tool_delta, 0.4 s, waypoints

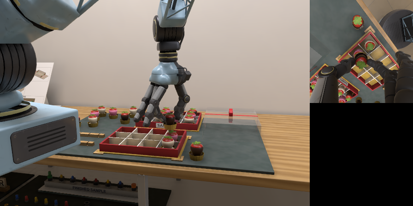R 44 227 879, 1 100 0, -86 1 -51, 31, tips 0 -29 176, 30 103 173, 0 26 178, -30 106 171. Camera 353, 0 21 98, 100 2 0

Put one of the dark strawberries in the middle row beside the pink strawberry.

R450533528500499500485t500504499i500500500m500493498r500506495
